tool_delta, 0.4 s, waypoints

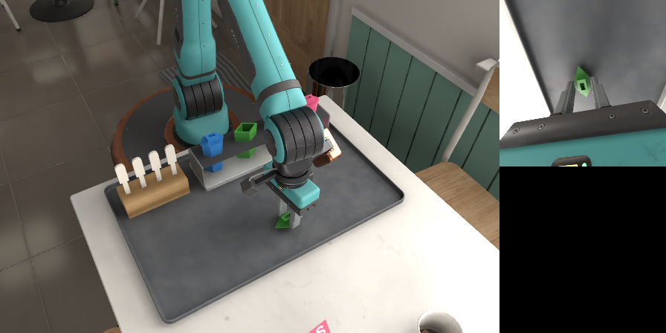R 64 741 549, 0 100 0, -60 0 80, 30. Camera 770, -1 73 68, 100 2 0

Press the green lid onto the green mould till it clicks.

R500500500500500501478
